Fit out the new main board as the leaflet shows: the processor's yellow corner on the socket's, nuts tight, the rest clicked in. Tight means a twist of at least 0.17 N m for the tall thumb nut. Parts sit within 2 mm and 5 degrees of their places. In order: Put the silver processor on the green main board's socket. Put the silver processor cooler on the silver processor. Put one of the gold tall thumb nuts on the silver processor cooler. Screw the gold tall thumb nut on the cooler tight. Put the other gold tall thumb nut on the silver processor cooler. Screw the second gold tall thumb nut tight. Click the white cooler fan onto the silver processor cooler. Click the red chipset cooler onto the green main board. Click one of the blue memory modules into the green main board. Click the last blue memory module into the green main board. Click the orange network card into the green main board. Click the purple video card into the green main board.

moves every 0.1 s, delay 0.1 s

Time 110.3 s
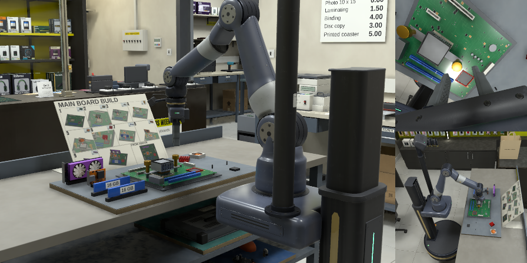C509 R484579677499600501485499599047e533474627

R512509547500484500500
R512511546500484500500
R513512548501483500500
R513512547501483500500
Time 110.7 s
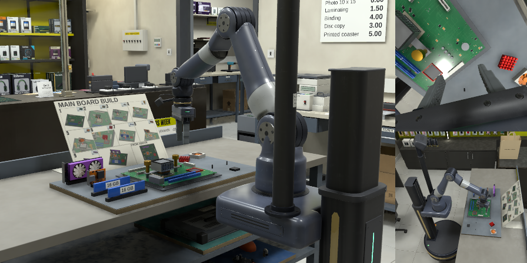C509 R488582697500600500461500592065e531480639

R513512545501484500500
R512512546501484500500
R512511546500484500500
R512511547500484501500
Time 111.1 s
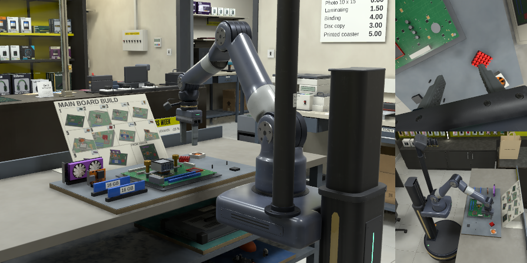C509 R494587718500600500439500580065e530490653

R512512545501484501500
R512514542501485500500
R510514534501487500500
R507514523501490500500
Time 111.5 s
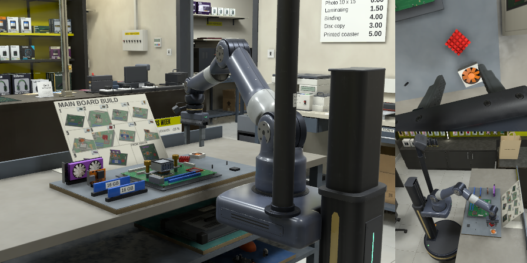C509 R499593738500600500422500563065e531504666

R503511511501494500500
R501505503
R501501500
hold
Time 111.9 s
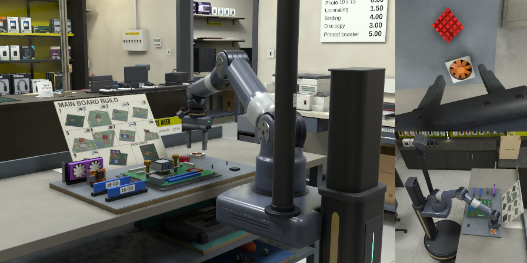C509 R500598745500600500416500554065e531511671

R500499499500500500500
hold
R500500499
R501506499500499500500
R501512499
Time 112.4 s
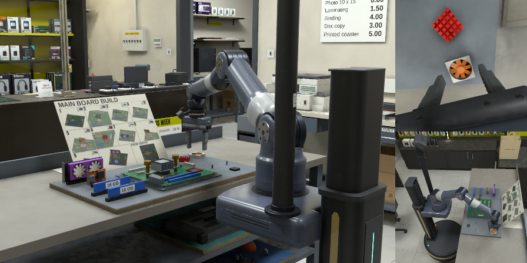C509 R500598745500600501416500555065e531512671

R501515500500499500500
R501514499
R501509499
hold
